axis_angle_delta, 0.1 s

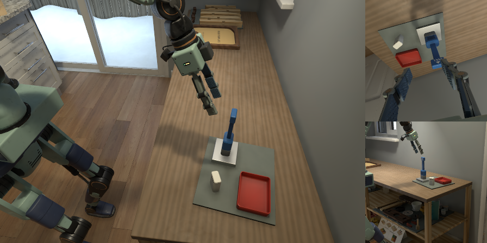R 651 130 293, 45 -4 -89, 8 100 -1, 68. Camera 655 -371 707, -13 69 -71, 98 18 -1

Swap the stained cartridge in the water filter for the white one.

position: 2.5 2.1 0.4; rotation: 0.09 -1.00 0.00 2.5
